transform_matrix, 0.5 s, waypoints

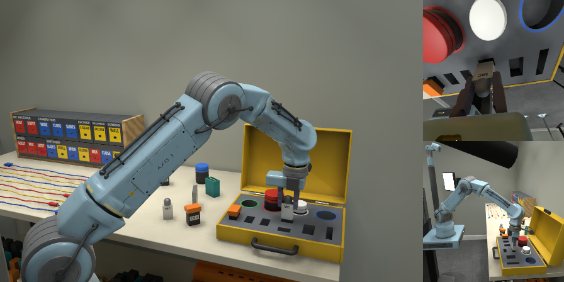R 569 -338 104, 0 0 -100, 0 -100 0, 31. Base. Camera -336 -465 544, 89 37 -27, 38 -93 -2
matrix: 1.000 0.003 -0.004 0.569 0.003 -1.000 0.004 -0.338 -0.004 -0.004 -1.000 0.104; gripper: 0.031
base: 0.000 0.000 0.000

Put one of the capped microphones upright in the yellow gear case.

matrix: 1.000 0.011 -0.003 0.570 0.011 -1.000 0.004 -0.340 -0.003 -0.004 -1.000 0.092; gripper: 0.000
